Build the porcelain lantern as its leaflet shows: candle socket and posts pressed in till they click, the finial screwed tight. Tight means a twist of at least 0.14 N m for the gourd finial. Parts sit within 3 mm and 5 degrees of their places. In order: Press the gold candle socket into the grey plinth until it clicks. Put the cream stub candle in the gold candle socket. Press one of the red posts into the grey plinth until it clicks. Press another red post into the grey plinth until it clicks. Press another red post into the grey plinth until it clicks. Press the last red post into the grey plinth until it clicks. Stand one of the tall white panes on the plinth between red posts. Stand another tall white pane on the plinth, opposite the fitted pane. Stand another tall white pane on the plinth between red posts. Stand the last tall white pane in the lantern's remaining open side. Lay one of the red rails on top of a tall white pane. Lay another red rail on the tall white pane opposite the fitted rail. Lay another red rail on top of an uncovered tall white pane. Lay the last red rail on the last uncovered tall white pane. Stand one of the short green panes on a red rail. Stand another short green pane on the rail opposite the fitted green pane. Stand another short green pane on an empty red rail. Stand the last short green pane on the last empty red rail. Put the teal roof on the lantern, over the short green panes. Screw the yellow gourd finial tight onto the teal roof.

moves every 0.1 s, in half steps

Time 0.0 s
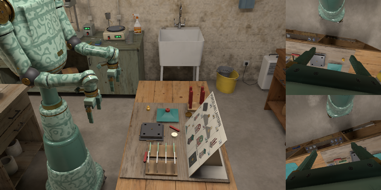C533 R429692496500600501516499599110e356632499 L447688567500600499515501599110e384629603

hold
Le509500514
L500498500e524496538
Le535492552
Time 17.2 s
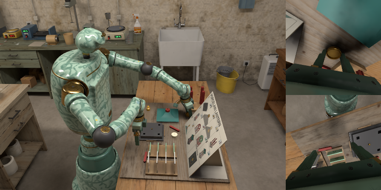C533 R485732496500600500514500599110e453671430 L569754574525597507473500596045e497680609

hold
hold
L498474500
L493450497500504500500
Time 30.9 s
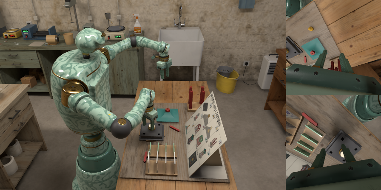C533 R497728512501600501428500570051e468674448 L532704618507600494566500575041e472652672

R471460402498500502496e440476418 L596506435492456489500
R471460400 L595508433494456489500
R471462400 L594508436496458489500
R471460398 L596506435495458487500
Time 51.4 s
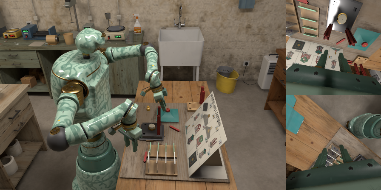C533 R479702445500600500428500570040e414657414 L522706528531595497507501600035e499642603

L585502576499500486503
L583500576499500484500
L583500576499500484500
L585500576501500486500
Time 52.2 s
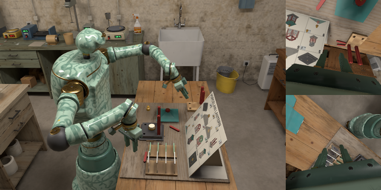C533 R479702445500600500428500570040e414657414 L562707562552585496508500600038e499651628

L585500576499500484503
L585500574499500484500e494516523
L583500574499498484500e495514517
L579502573499500484500e495518515
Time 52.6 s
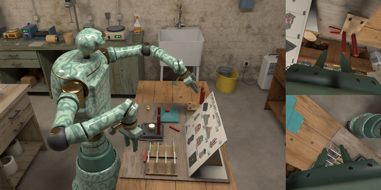C533 R479702445500600500428500570040e414657414 L581707579561579495508500600041e498655634

L573506566499500486500
L549518542498500490500
L521528516
L505520503
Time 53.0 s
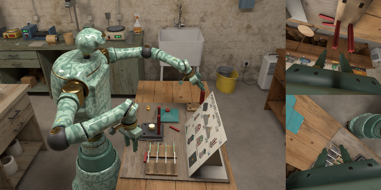C533 R479702445500600500428500570040e414657414 L592711589566575495508500600041e498660634

L500506500
hold
hold
hold
hold
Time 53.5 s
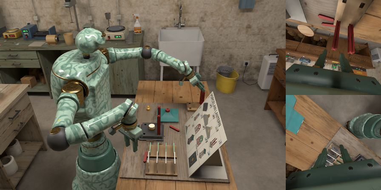C533 R479702445500600500428500570040e414657414 L592712589566575495508500600041e498660634

L502514500500500500489
L506528499500500498487
L508536499
L508536499
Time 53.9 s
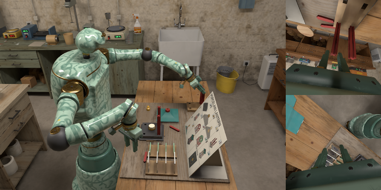C533 R479702445500600500428500570040e414657414 L594718589567574494508500600028e498663632

L508532499
L506524501
L504514501
hold
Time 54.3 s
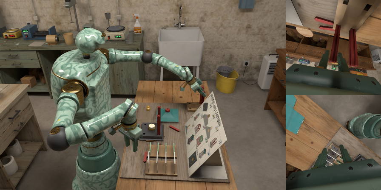C533 R479702445500600500428500570040e414657414 L595723589567574494508500600028e498667629

hold
L498500500500500500473
hold
hold
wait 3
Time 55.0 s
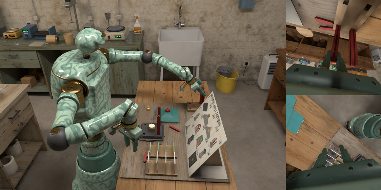C533 R479702445500600500428500570040e414657414 L595723588567574494508500600017e498667629

L500480500
L498456498
L491432494e501460514
L479420486500506500500e498452523
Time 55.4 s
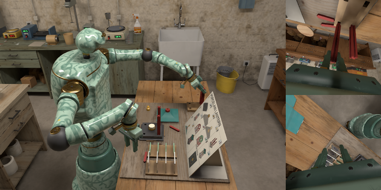C533 R479702445499600500428499570040e414657414 L594715588567574494508500600017e498662631

L451426464500522502500
L424440443500536502500
L411450435500542500500
L406454432500542500500
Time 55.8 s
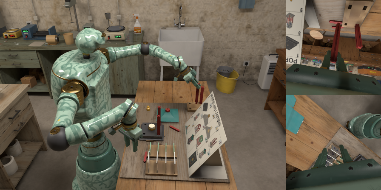C533 R479702445500600500428499570040e414657414 L583702579565574483526500596017e495655641

L406454432500542502500
L404454431498544502500
L404454431498544502500e489476518
L402454433500542502500e493470507
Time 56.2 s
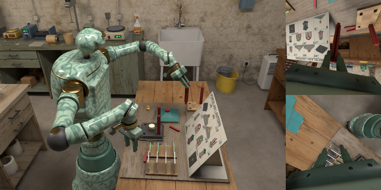C533 R479702445499600500428499570040e414657414 L560691563555574461558500581017e492650647

L402454433500544500500
L402454433498544500500
L402454433498542502500
L402454433500542502500
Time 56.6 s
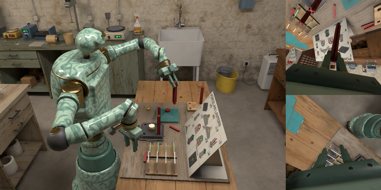C533 R479702445500600500428500570040e414657414 L541682550542574447578500562017e492645646

L400452433500544500500
L398454434500544500500
L400454435500544502500
L400452435498544502500
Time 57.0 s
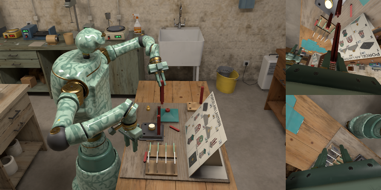C533 R479702445500600500428500570040e414657414 L517672535521575437595500531017e494641640

L398452436498542500500
L401460439500542500500
L410490446500540500500
L426522455498532502500
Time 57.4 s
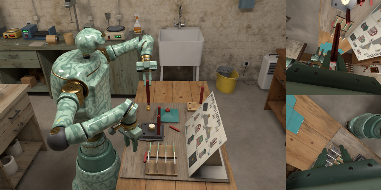C533 R479702445500600500428500570040e414657414 L498664523503575434600499504017e496637630

L456558474498518502500
L482580491
L494588499
L498588500
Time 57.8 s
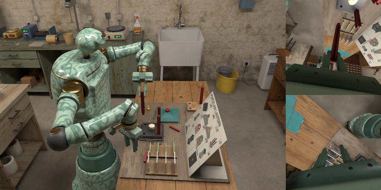C533 R479702445500600500428500570040e414657414 L490680518495574433600500493017e499648627

L500590502e503552504
L500590502e501552504
L498590502
L498586502
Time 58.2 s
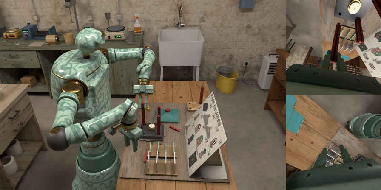C533 R479702445500600500428500570040e414657414 L490701518495574433600501493017e499660627

L498570502
L498550502
L500526500
hold
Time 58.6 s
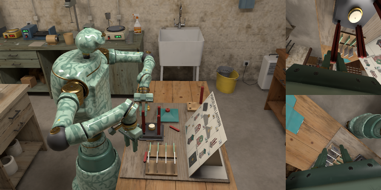C533 R479702445500600500428500570040e414657414 L490712518495574433600501493017e498668627

hold
hold
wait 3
L498502502
L498506502
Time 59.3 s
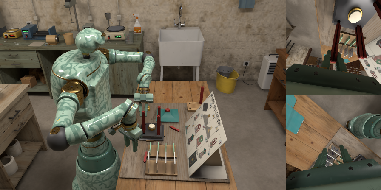C533 R479702445500600500428500570040e414657414 L490713518495574433600500493017e498668627

L498510502
L498510502
L498508502
L498508502
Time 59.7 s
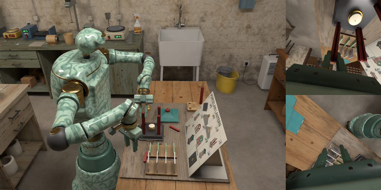C533 R479702445500600500428500570040e414657414 L490715519495574433600501493017e498670628

L498510500
L498510500
L500508500
L500508500
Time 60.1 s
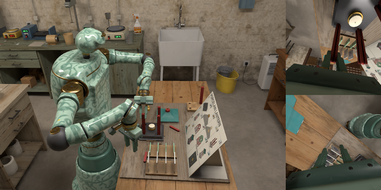C533 R479702445500600500428500570040e414657414 L490717519495574433600500493017e498671628

L498510500
L498510500
L498510502
L500510502
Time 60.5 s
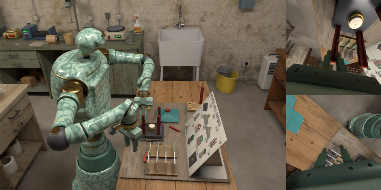C533 R479702445500600500428500570040e414657414 L490719519495574433600500493017e497673628

L500510500
L498512500
L498516500
L500520500
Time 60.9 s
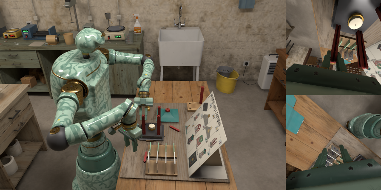C533 R479702445500600500428500570040e414657414 L490720519495574433600500493017e497673628

hold
hold
L500508500
L498500500
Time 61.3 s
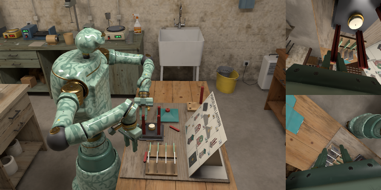C533 R479702445500600500428500570040e414657414 L490720519495574433600500493017e497674628

L498498500
hold
hold
hold
L498496500502502500517
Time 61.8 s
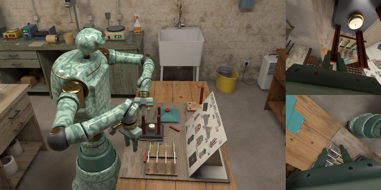C533 R479702445500600500428500570040e414657414 L490720519495574433600500493017e497673628

hold
hold
hold
L500498502
L501478506
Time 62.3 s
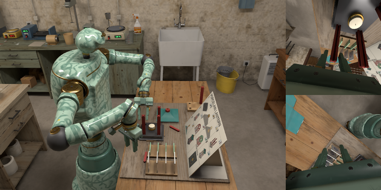C533 R479702445500600500428500570040e414657414 L490719519495574433600500492034e497673628

L504454511500498500500
L521434523500490500500
L541430533500482500500
L569456552500472500500
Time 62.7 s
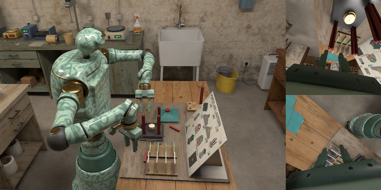C533 R479702445500600500428500570040e414657414 L495707523500574433600500499034e498664633

L590486569500462500500
L598500575500458500500
L600502577500456500503
L600502579500456500500
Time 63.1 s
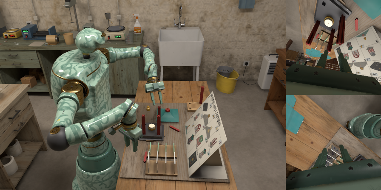C533 R479702445500600500428500570040e414657414 L516705539519574436596500529037e493662646

L600502579502456500500
L598502579502456498500
L598500577500458498500
L596500580500458500500
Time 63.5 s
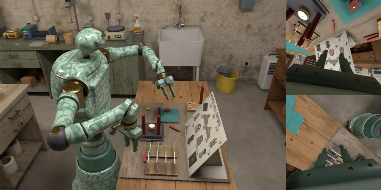C533 R479702445500600500428500570040e414657414 L538706556539574446581500559037e488662653

L596500580500456500500
L599500581502456498500e499492504
L597502582502456498500e504492497
L597500582502456500500
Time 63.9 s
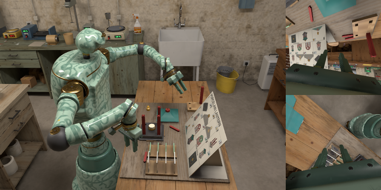C533 R479702445500600500428500570040e414657414 L557706572553574459561500579037e488661655

L594500580500456500503
L594500580500456498500
L595502582502458498500
L592502580502458500500
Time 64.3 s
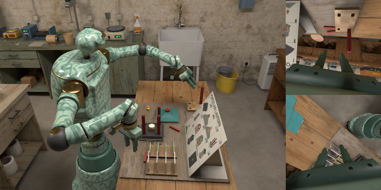C533 R479702445500600500428500570040e414657414 L578706590563575478532500595040e490661650

L583506574502460500500
L556518549502472498500
L527530523500486498500
L509522506
